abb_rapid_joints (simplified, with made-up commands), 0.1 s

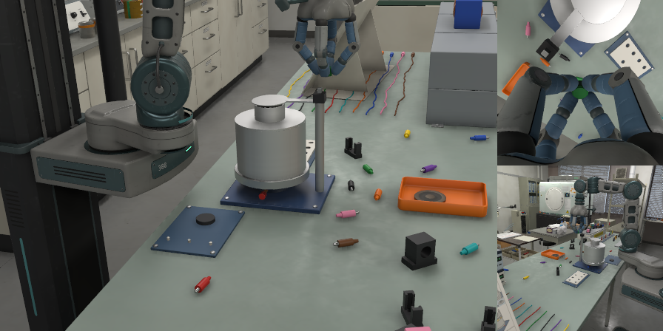R joints 18 -45 -1 96 1 84 -72, 505 94 248, 1 0 -100, -14 99 0, 15, tips 0 -17 156, 17 0 156, 0 17 156, -17 0 156. Torso joints 575. Base. Camera 904 -1099 567, -40 83 -39, 91 42 -4
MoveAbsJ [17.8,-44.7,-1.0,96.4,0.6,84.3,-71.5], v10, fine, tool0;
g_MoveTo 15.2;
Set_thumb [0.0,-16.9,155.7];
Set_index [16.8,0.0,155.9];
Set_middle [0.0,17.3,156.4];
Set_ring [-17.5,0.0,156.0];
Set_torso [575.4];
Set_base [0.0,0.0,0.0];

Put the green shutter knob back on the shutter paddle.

MoveAbsJ [21.9,-43.1,-1.6,95.5,1.8,86.0,-78.5], v300, fine, tool0;
g_MoveTo 0.4;
Set_thumb [0.0,4.5,141.9];
Set_index [-15.9,0.0,132.6];
Set_middle [0.0,-16.9,132.0];
Set_ring [15.4,0.0,132.7];
Set_base [0.2,0.0,0.0];
